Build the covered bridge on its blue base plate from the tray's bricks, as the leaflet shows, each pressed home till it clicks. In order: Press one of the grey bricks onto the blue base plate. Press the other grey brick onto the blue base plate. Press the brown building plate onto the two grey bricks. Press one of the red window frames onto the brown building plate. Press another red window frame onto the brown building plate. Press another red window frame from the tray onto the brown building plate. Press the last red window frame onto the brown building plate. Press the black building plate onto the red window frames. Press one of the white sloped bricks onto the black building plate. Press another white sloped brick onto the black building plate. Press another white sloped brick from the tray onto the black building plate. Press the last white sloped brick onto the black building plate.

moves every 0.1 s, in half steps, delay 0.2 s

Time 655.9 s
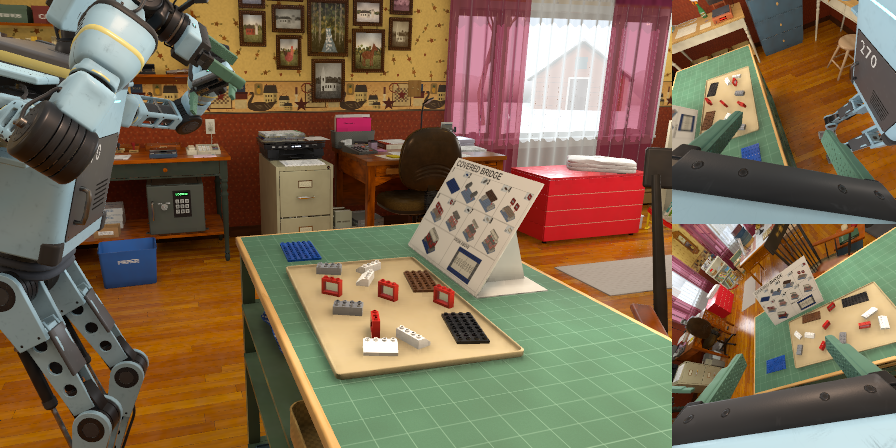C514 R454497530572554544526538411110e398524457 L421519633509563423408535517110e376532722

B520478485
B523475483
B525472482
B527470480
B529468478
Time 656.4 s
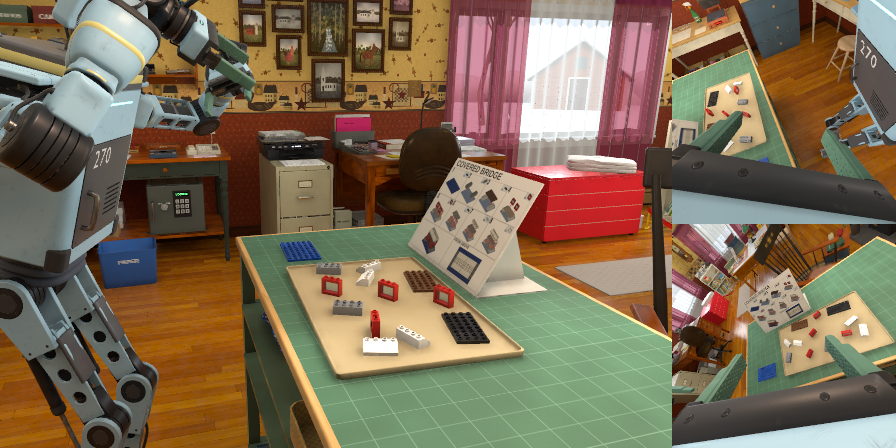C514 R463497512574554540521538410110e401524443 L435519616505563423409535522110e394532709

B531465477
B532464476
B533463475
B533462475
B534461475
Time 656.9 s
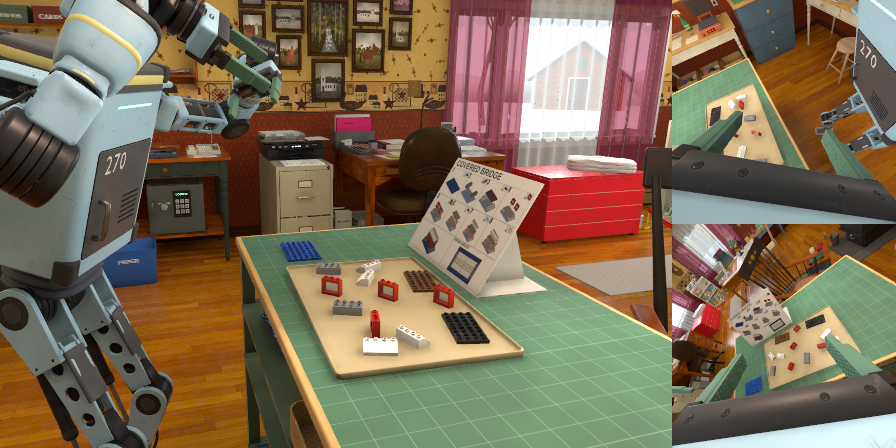C514 R474498483577554533512538409110e406524420 L455519589498563422411535530110e422532686

B534461475
B533462475
B533463475
B532464476
B531466477
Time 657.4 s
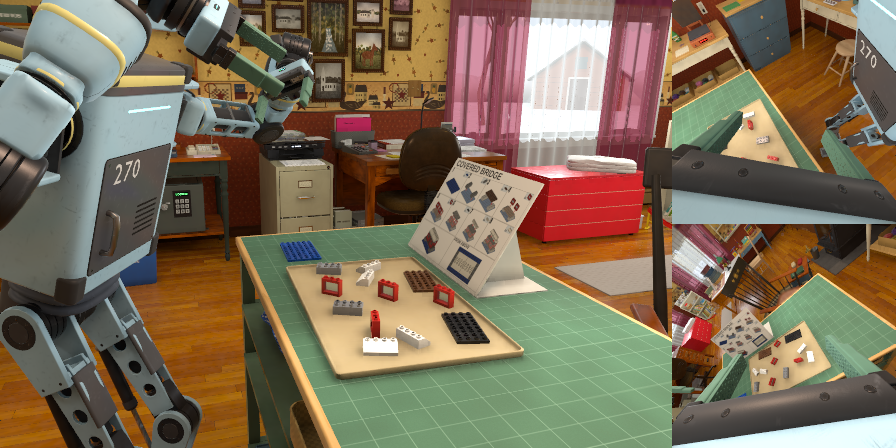C514 R483498449580554526504539408110e410524393 L475519556490563423415534539110e451532656

B530467478
B528469479
B525472481
B522475483
B520477485
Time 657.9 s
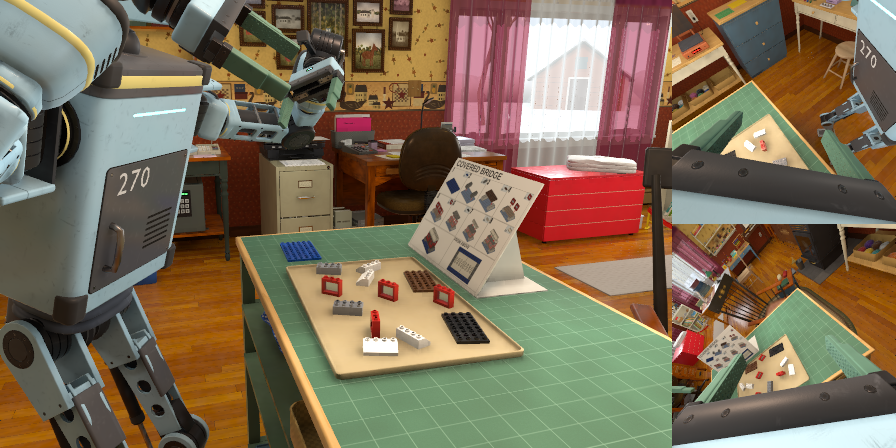C514 R488498419582554519496539408110e410524369 L489519527484563424418534546110e474532627

B518481487
B515484489
B511488492
B507491495
B504495497
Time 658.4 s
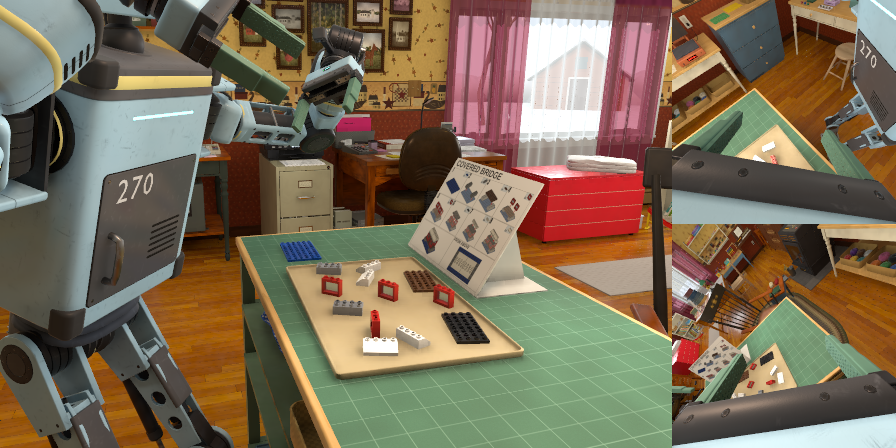C514 R490498399583554514491539408110e409524353 L497519507480563425421534551110e489532606

R497498503
hold
hold
hold
hold
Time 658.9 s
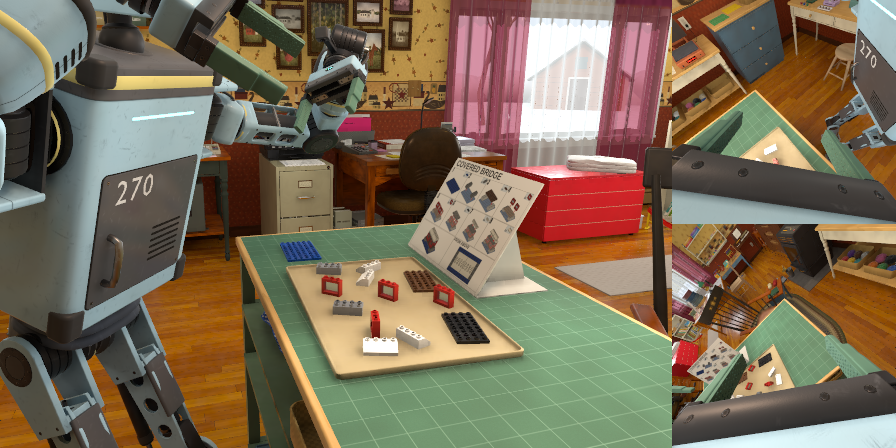C514 R490497398583554514490538408110e409524351 L497519506479563425421535551110e490532604

hold
hold
hold
L501476501
L501448507497500503468
L508430528490500513500
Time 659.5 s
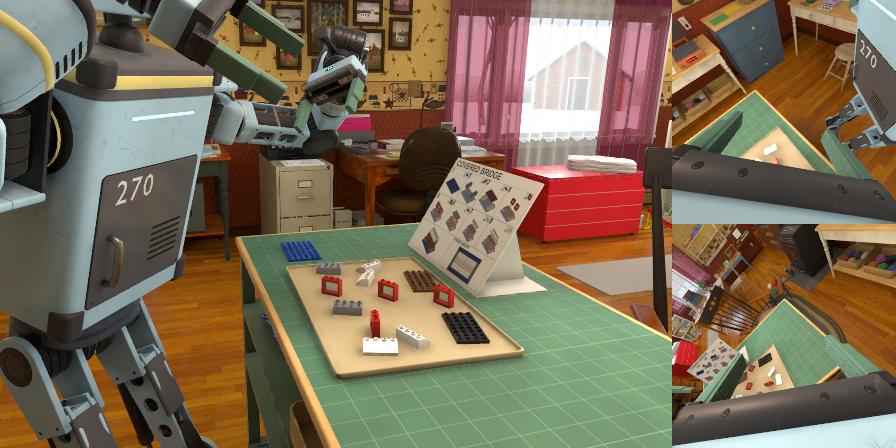C514 R490497398583554514490538408110e409524351 L497518506479563425421534551110e491532604

L518432550480500522500
L522486562479500524500e450510552
L525546563484498521500e423516573
L522580551488494517500
L518596538493492515500
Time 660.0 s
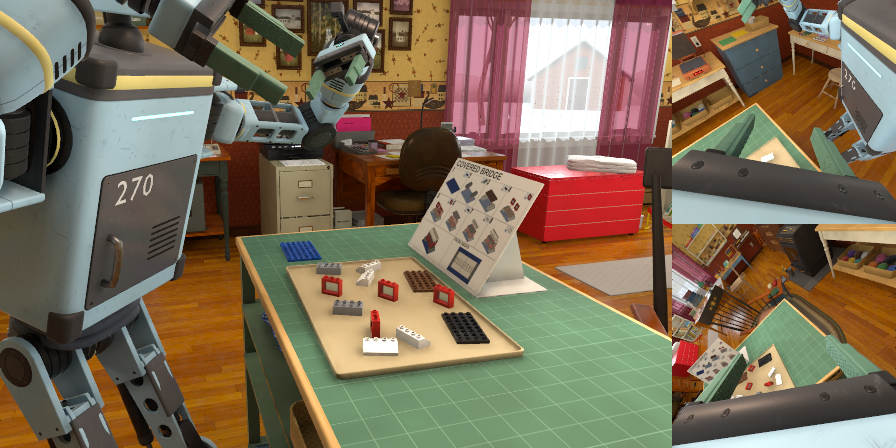C514 R490497398583554514490539408110e409524351 L501506515472551418417529547078e486531609

L515608530498490513500
L515616524504488510500
L514622520511486509500
L513626516518482507500
L511630509525482503500
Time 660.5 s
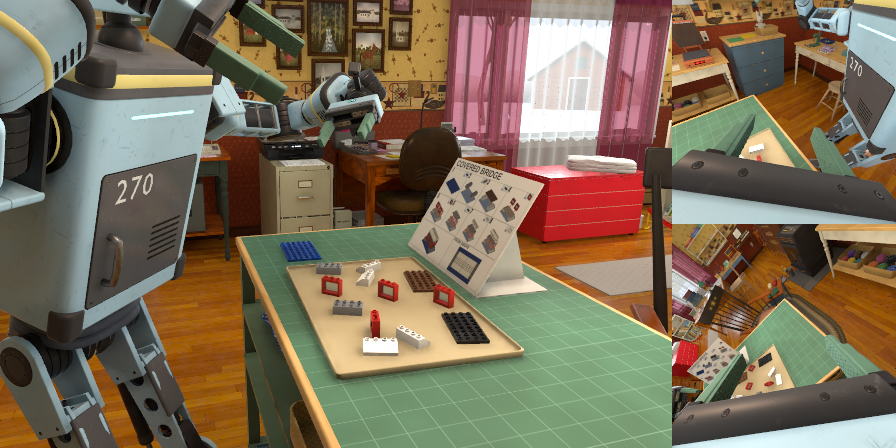C514 R490497398583554514490539408110e409524351 L506537527474543414409519537078e464526626

L508632506533482502500
L508632503540480500500
L507634501547480499500
L504630501554482498500
L503626500559484498500
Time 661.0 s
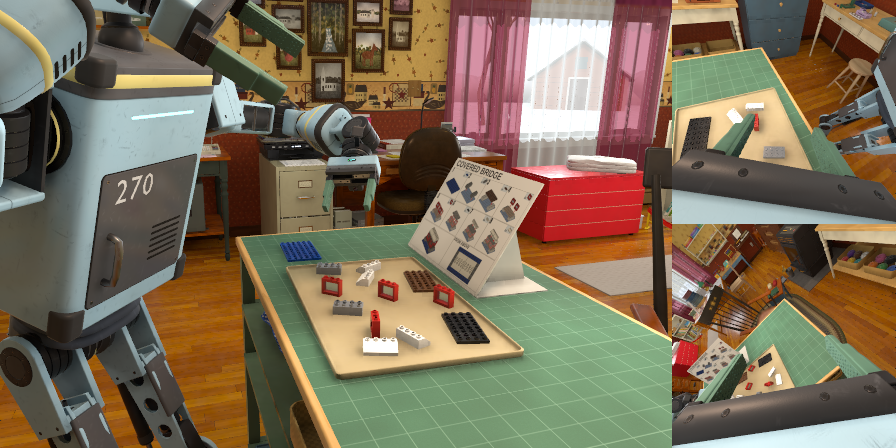C514 R490497398583554514490538408110e409524351 L509574529486566427403507524078e464533625

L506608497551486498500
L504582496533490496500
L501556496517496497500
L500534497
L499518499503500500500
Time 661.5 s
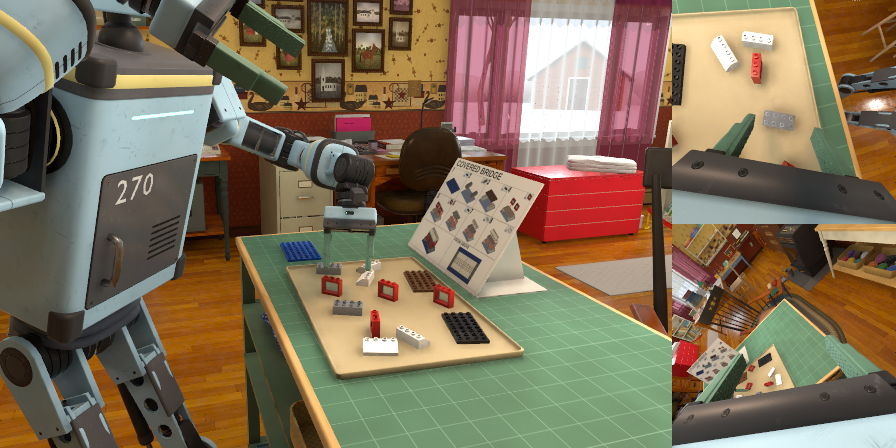C514 R490497398583554514490538408110e409524351 L509603528494591458401500514078e470550615

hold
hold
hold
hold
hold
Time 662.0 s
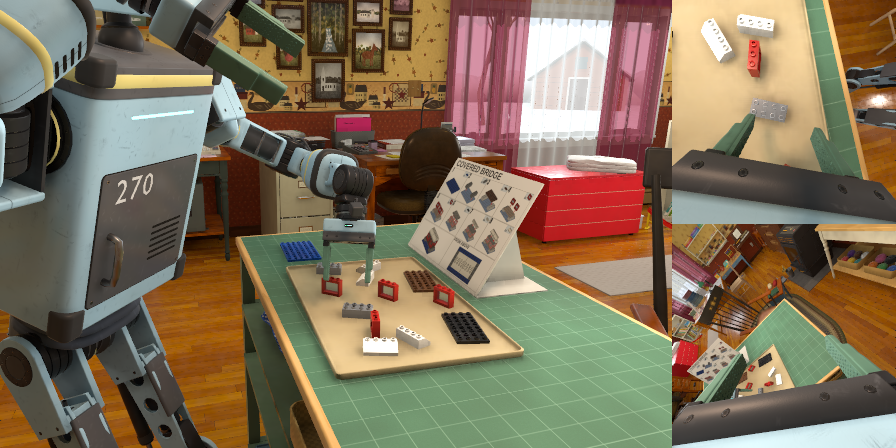C514 R490497398583554514490538408110e409524351 L509606528494591460401500514078e471551615

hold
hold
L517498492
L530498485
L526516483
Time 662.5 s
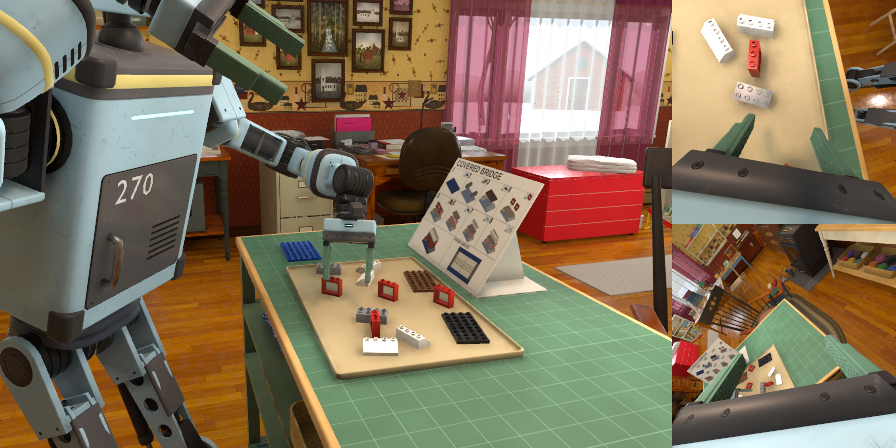C514 R490497398583554514490538408110e409524351 L509606528494591460401500514078e471551615

L517534486e512518483
L509526492
hold
L500498500
hold
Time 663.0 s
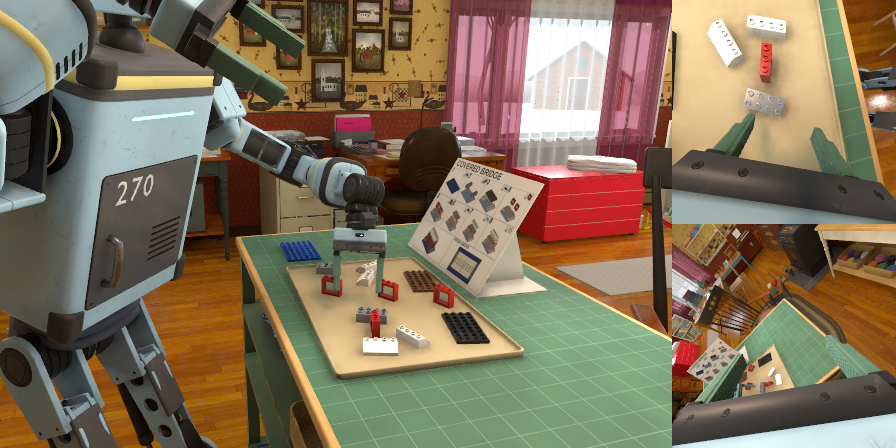C514 R490497398583554514490538408110e409524351 L515611524494591460401500514078e474556610

hold
hold
L517486486497504500500
L534476475497506500500
L537494469497508500500
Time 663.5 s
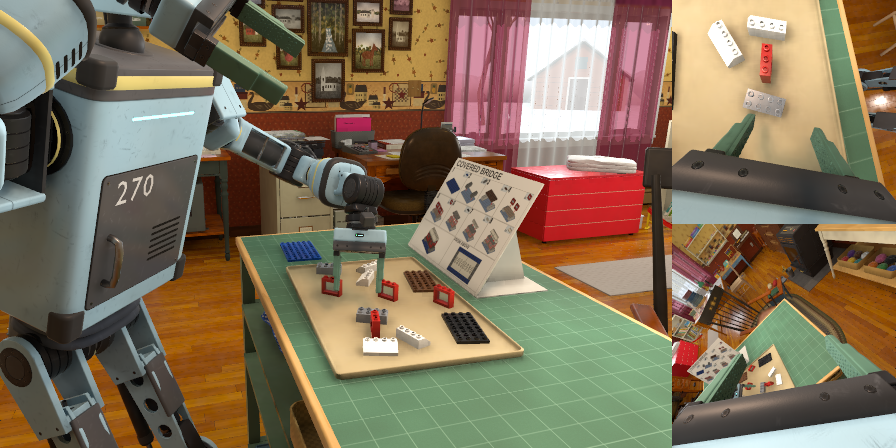C514 R490497398583554514490538408110e409524351 L515610524494591460401500514078e474556610

L531518472
L519516482500504500500
hold
hold
hold
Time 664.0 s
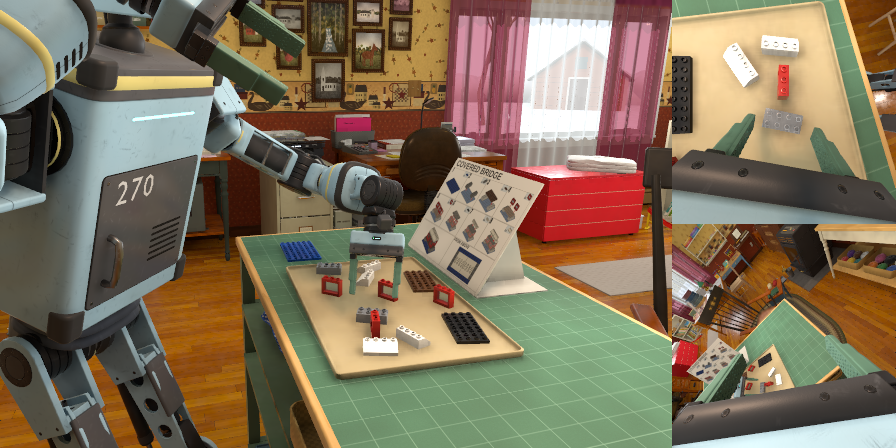C514 R490497398583554514490538408110e409524351 L523610517491591459402500520078e480560601

hold
L500518497
L499532493
L497536494
L499530496
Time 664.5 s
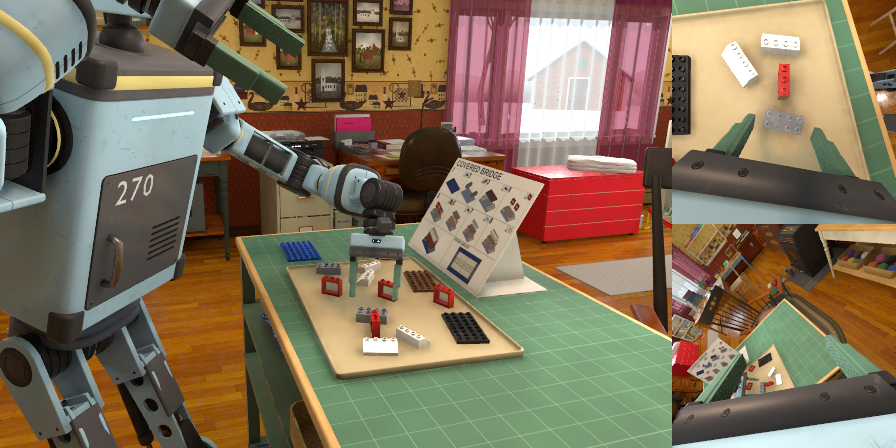C514 R490497398583554514490538408110e409524351 L523613517492591459402500519078e480561601

L499526493
L500522494
L499512499
L500504500
hold
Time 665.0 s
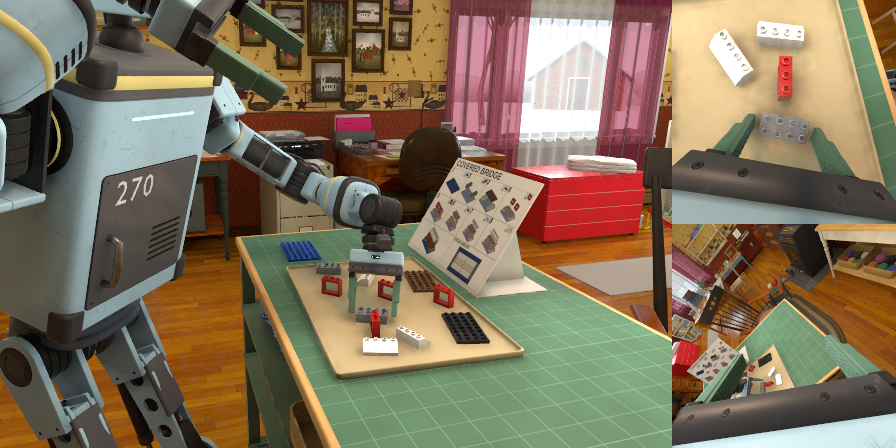C514 R490497398583554514490538408110e409524351 L522620515492591459402500520078e479565599

L500500500500500500460
L500500500500500500460
L500500500500500500460
L500500500500500500490
L500500500500500500490
L500500500500500500490
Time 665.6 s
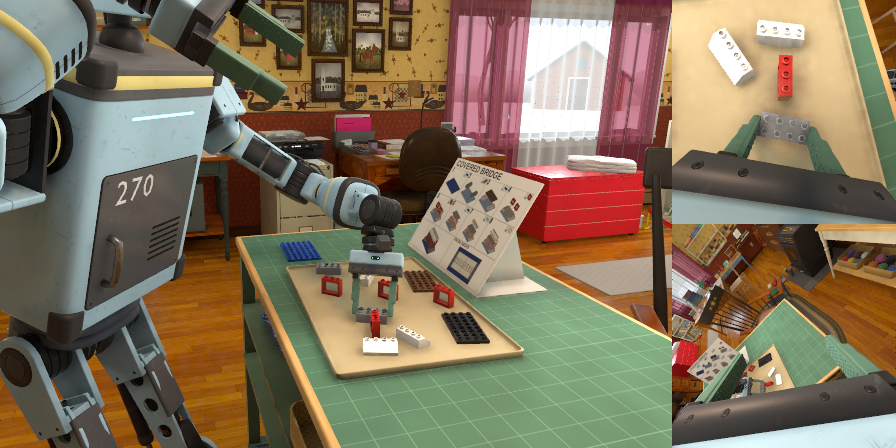C514 R490497398583554514490538408110e409524351 L522620515492591459402500520063e479565599

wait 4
L499472501
L496442507500504500500
L487424524500522500500
L478422541500542500500
L472432558500556500500
L470446569500560503500
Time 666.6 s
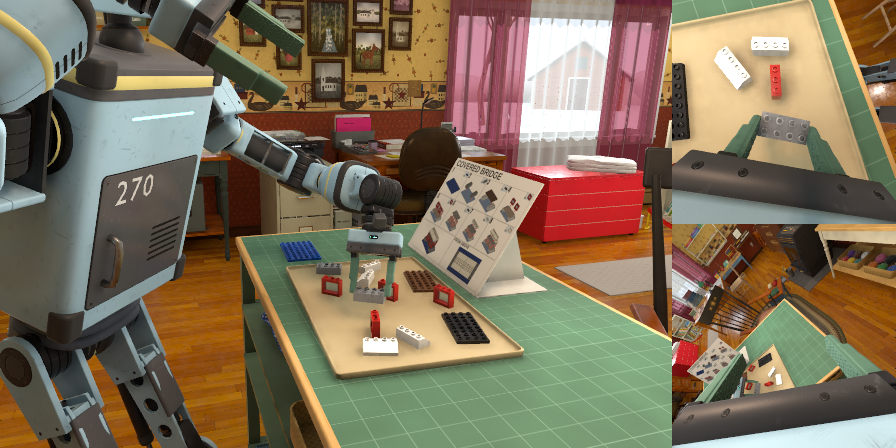C514 R490497398583554514490538408110e409524351 L520605520486591461406501535063e480558603

L464456577500562503500
L462464582499562501500
L462472584500562500500
L461480589501562501500
L462486590501562501500
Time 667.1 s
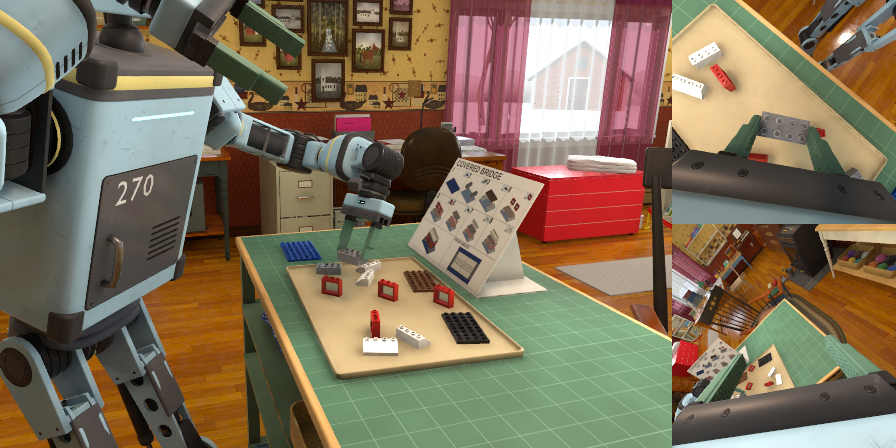C514 R490497398583554514490538408110e409524351 L510594541467591475441501581063e477546613

L464488592500562503500
L464492592500562503500
L465496590500560500500
L465500590500560500500
L465504590501560501500
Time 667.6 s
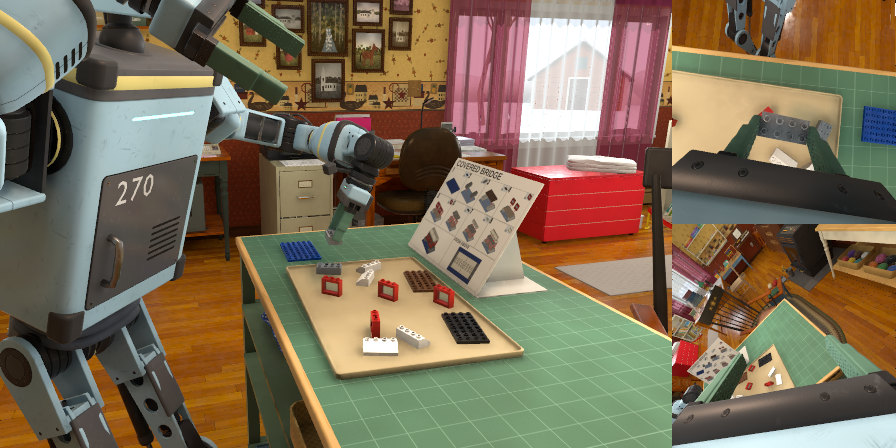C514 R490497398583554514490539408110e409524351 L501591564458591495490501599063e471537620

L466508589501560501500
L469510589500560500500
L471514587500560500500
L471518585500560500500
L471524585500560500500
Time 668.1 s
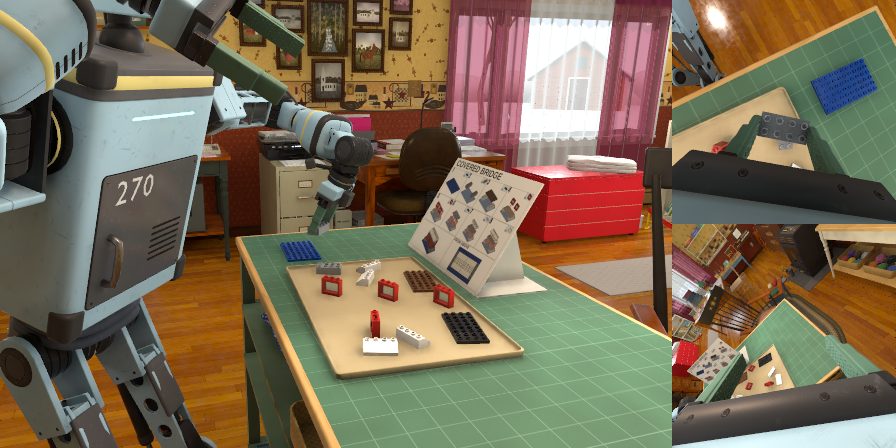C514 R490497398583554514490539408110e409524351 L492593589462591519546500589063e460520628

L472530583499560499500e466436502
L475536578499560499500
L479542573500560500500
L481554563500554500500
L485562551499544499500
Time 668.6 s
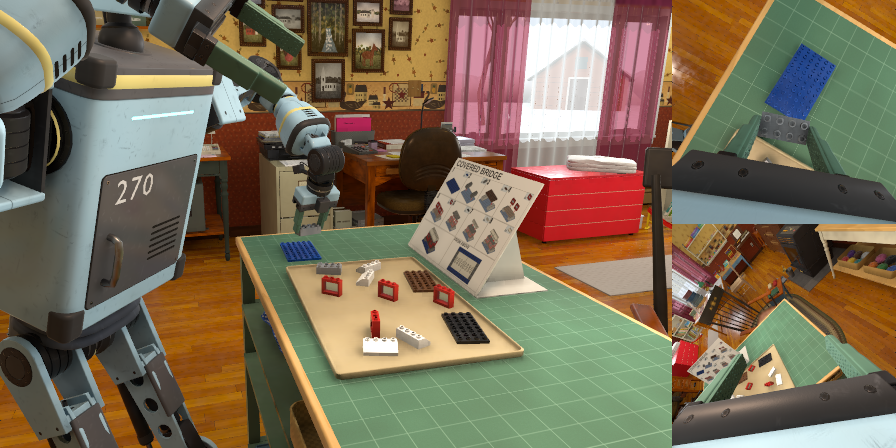C514 R490497398583554514490538408110e409524351 L484601612480591537588500548063e451502630

L491556531500526500500
L496540513
L499520504
hold
L500500500
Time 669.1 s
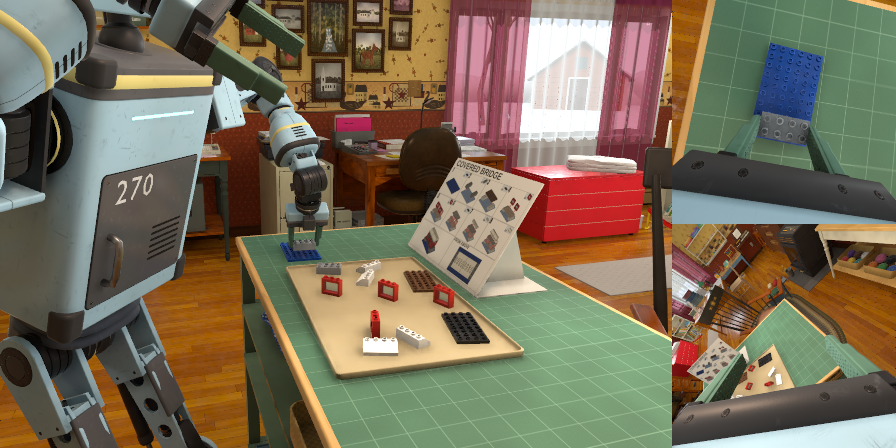C514 R490497398583554514490538408110e409524351 L481615621490591541597501523063e452502629

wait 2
L502510490
L502520482499502499500
L502520487
L501512496
hold
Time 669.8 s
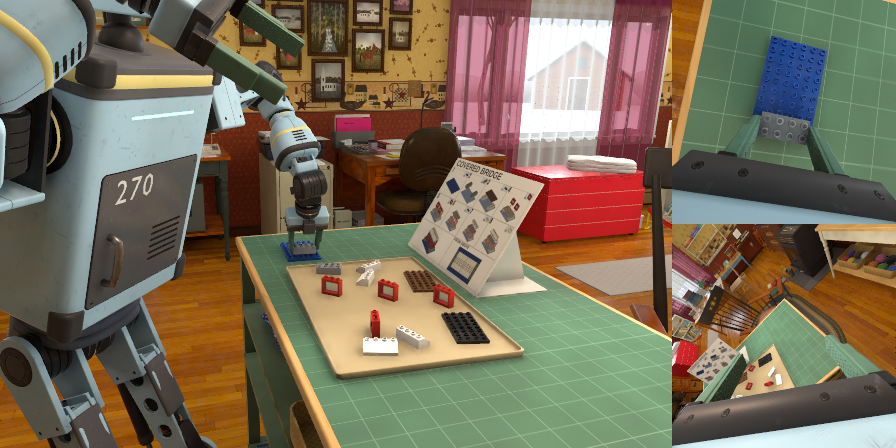C514 R490497398583554514490538408110e409524351 L481618619491591541597500522063e453506630

hold
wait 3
L500504500
L500508500
L500514500
L500514500497500500500
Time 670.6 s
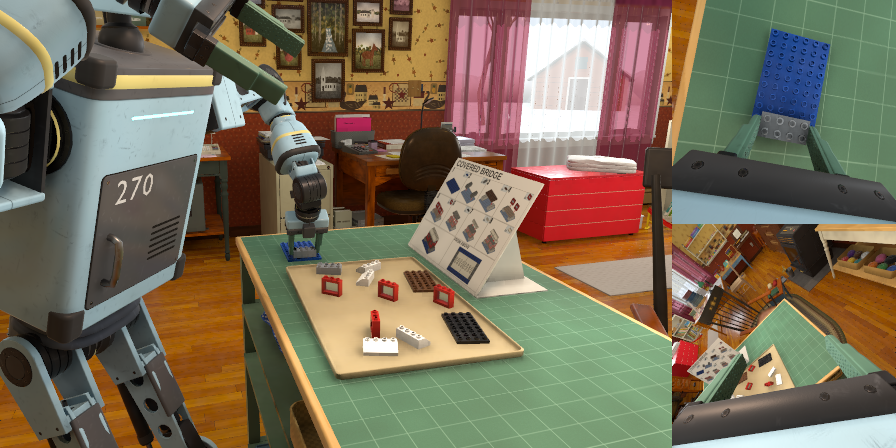C514 R490497398583554514490539408110e409524351 L481619619491591541598500522063e454507630

L500514500
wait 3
L500516500
L500518500
L500520500494500500500
L500518500
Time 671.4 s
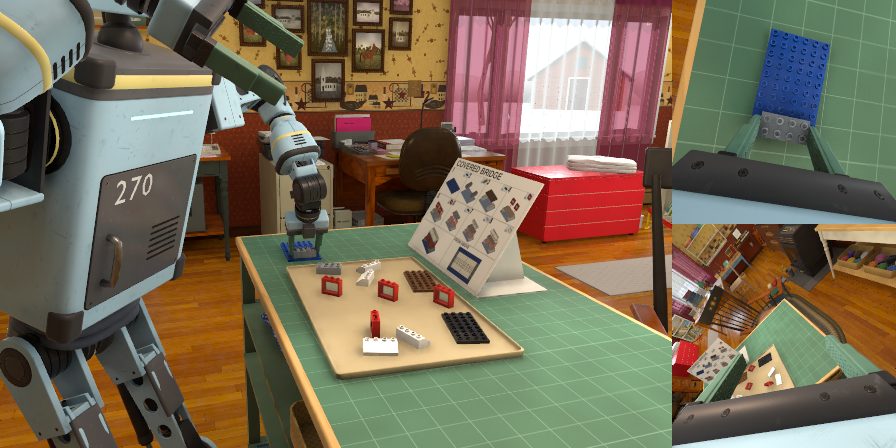C514 R489498398583554514490539408110e409524351 L481619619491591541598500522063e454508630

L500518500
hold
L500520500
hold
L500520500
hold
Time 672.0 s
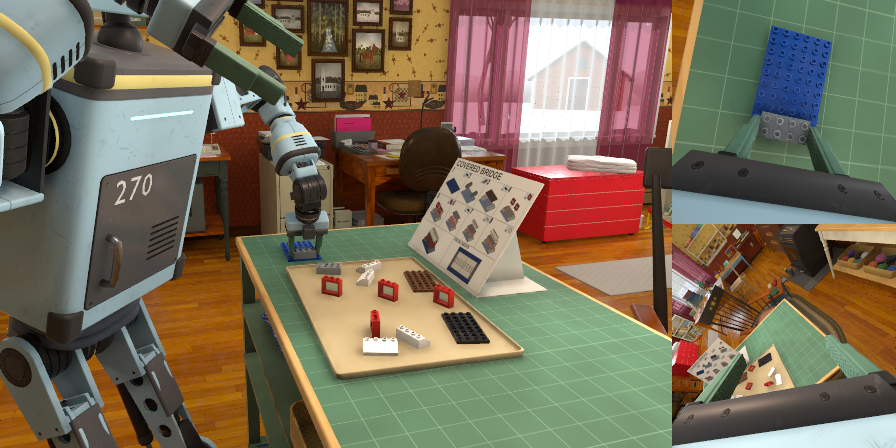C514 R489497398583554514490539408110e409524351 L481620619491591540598500522063e454508630

hold
L500508500
L500500500497500500513
L500498500
hold
hold
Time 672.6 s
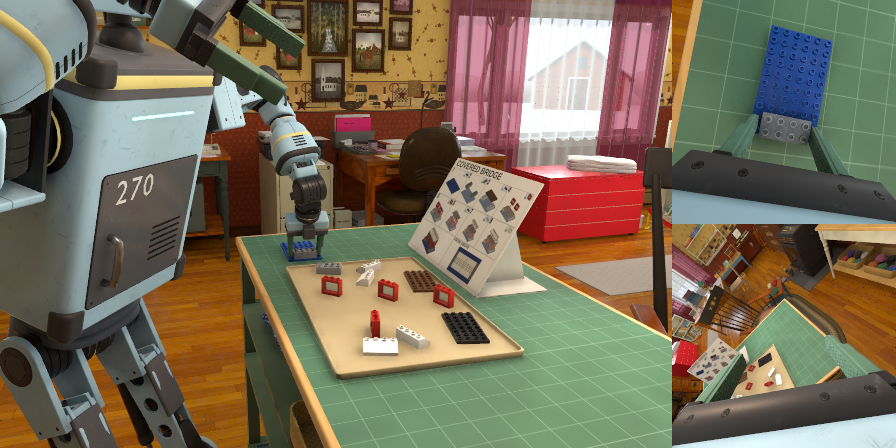C514 R490497398583554514490538408110e409524351 L482620619491591540597500522075e454508630

L499496501
L500478500
L503456494500502500500
L516442468500510500503
L532442438500520500500
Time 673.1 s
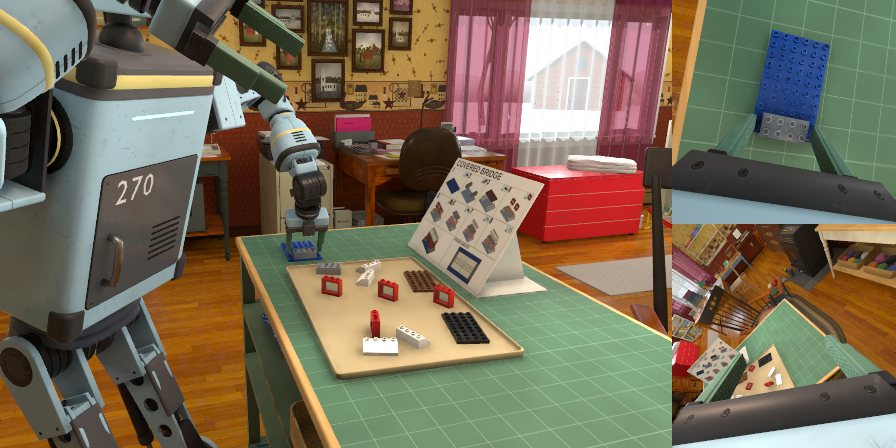C514 R490497398583554514490538408110e409524351 L481617619491592539598500522076e453505630

L545460417501526501500
L553482406501528501500
L558500402500528500500
L553510406500526500500
L540522430500518500500
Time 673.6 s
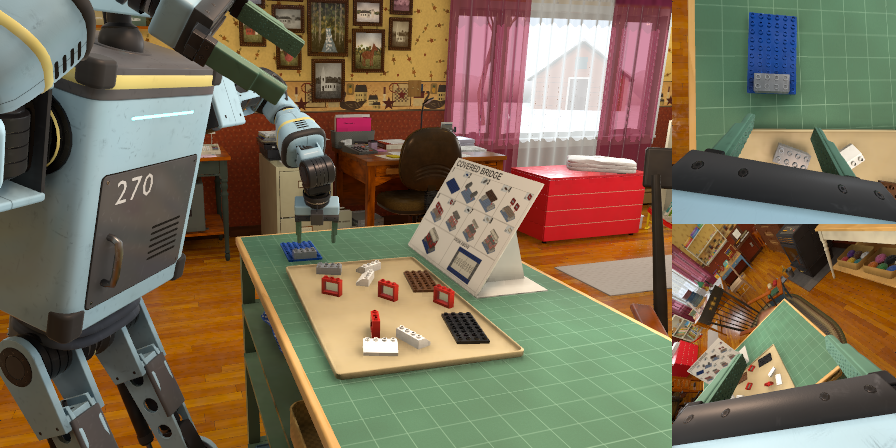C514 R490497398583554514490538408110e409524351 L493606599500591540600500501079e455509629

L526528458500512500500
L513520482
hold
hold
hold
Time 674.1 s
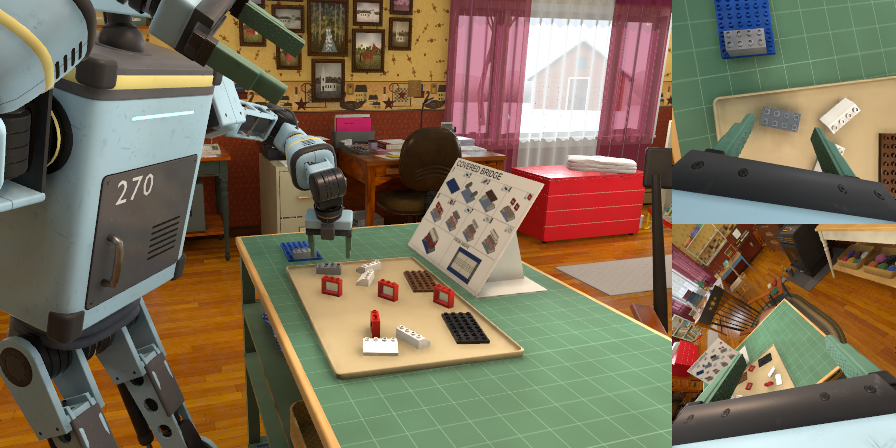C514 R490497398583554514490538408110e409524351 L501611585504591540599500489079e462532626

hold
L497516506
L496532510
L496534510
L497530508
L499526507
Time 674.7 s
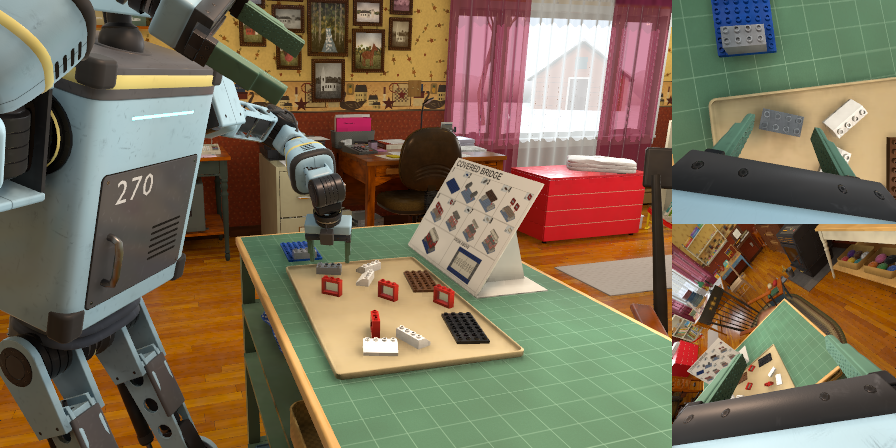C514 R490497398583554514490538408110e409524351 L500615587504591540599500489079e462533626

L501522504
L501514501
hold
hold
L500498500500500500460
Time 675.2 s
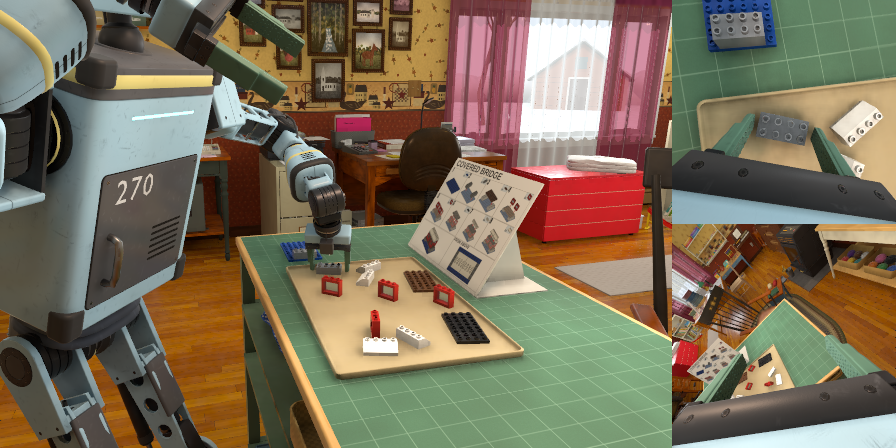C514 R490497398583554514490538408110e409524351 L500621588504591540599500489079e462535625

L499500501500500500460
L500500500500500500460
L500500500500500500460
L500500500500500500490
L500500500500500500490
L500500500500500500490
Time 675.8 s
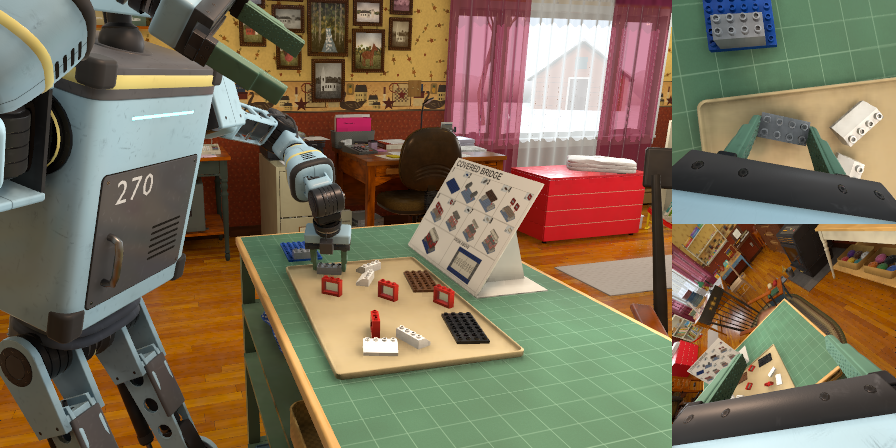C514 R490497398583554514490538408110e409524351 L500621588504591540599500489063e462535625

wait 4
L499474504
L494450511500498500500
L483440542500492500500
L469444575500486500500
L459458593500484500500
L456474599500482500500e459384501
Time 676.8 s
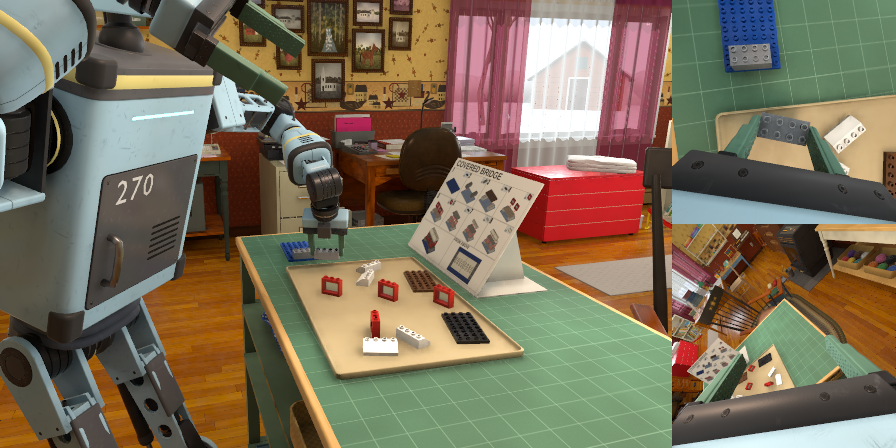C514 R490497398583554514490538408110e409524351 L497610595503591540600500493063e460524628

L458486603499482501500e459406495
L458494606499482501500
L458500606500482500500
L459506604500484500500
L459516601500484500500
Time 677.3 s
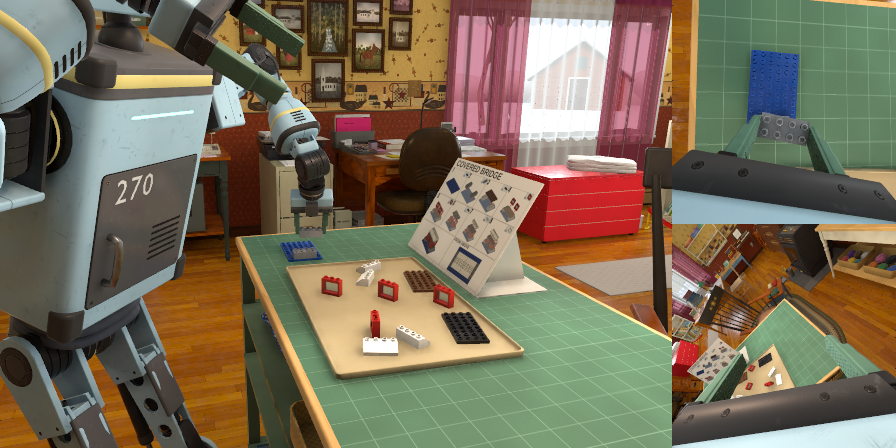C514 R490497398583554514490539408110e409524351 L485605623496592540600500509063e449494628

L461524594501484499500
L472528569501490499500
L485530539500496500500
L493520515
hold
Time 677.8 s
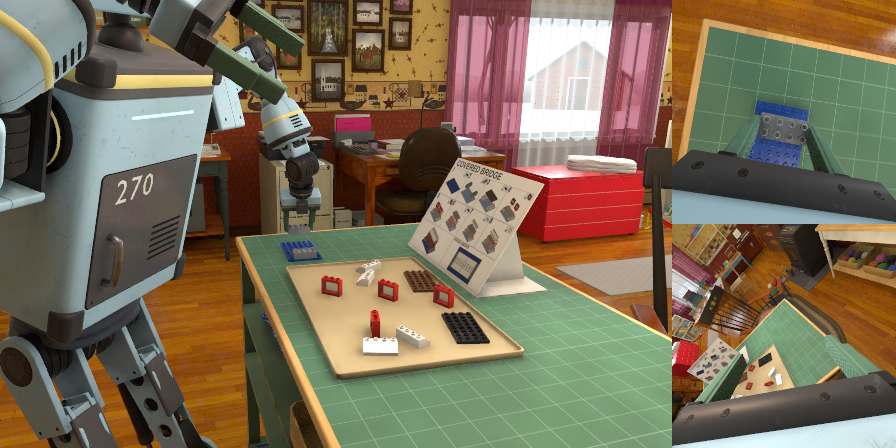C514 R490497398583554514490538408110e409524351 L475612647491592539598500522063e448491627

hold
hold
L501500501
hold
hold
hold
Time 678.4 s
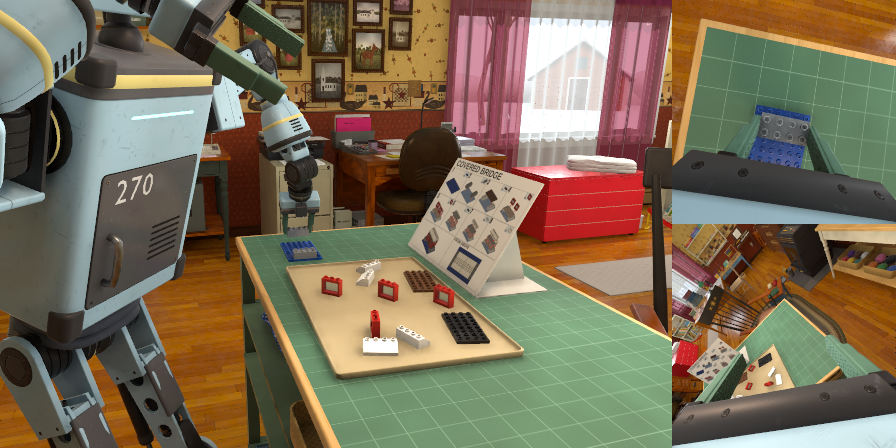C514 R490497398583554514490538408110e409524351 L475613648491592539598500522063e448491628

L497512511
L494526520500498500500
L497530514
L500524506
L500516500
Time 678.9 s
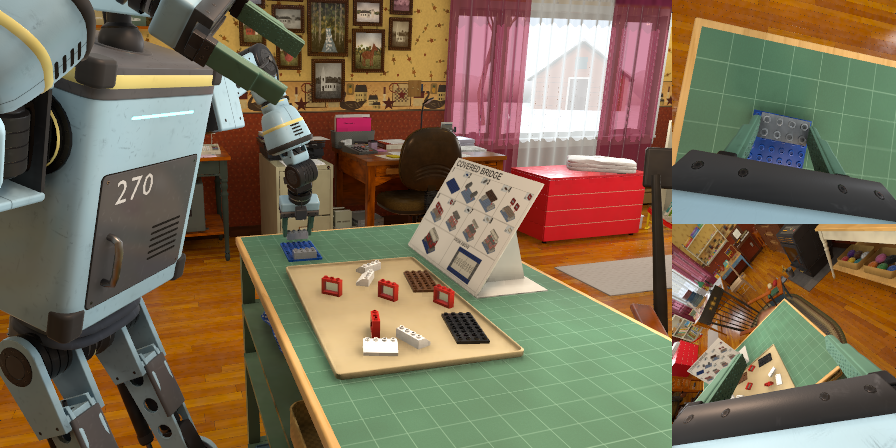C514 R490497398583554514490538408110e409524351 L474616650491592539597500523063e449494628

L499508499
L500504500
hold
hold
hold
hold
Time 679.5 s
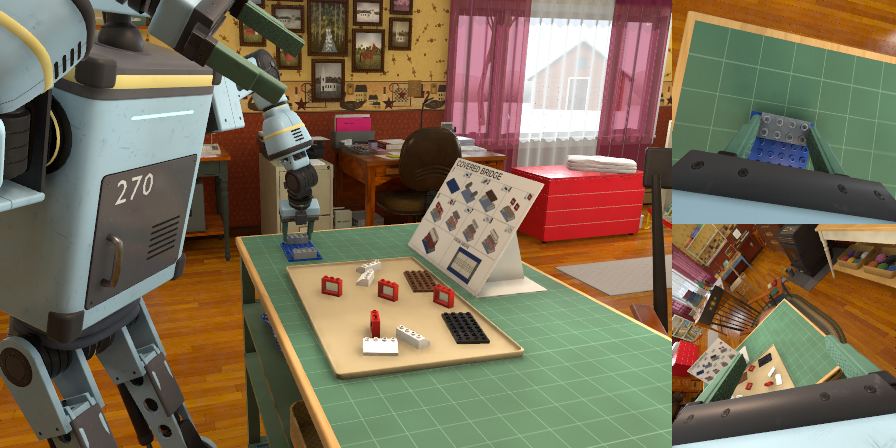C514 R490497398583554514490538408110e409524351 L474619651491592539597500523063e450497629

L499502499
L499500496500500500500
hold
hold
L500502500
hold
L501502501
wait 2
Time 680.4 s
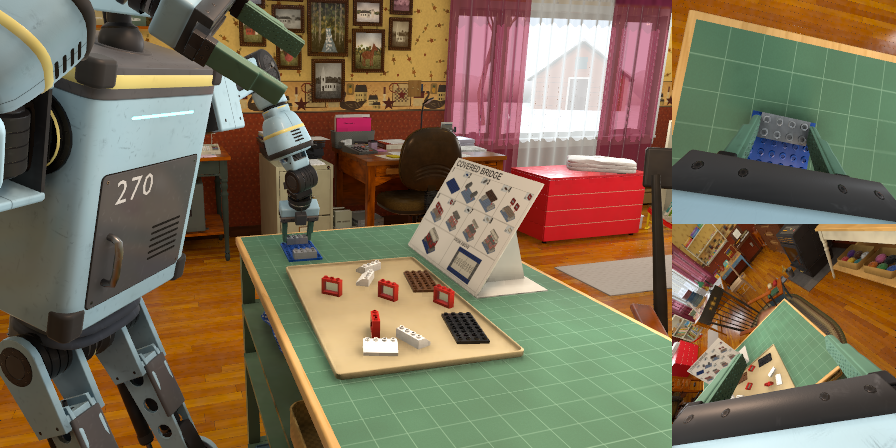C514 R490497398583554514490538408110e409524351 L474619650491591539597500523063e450497629

L499502501
hold
L500502500
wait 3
L500504500
L500508500
L500512500
L500514500497500500500
hold
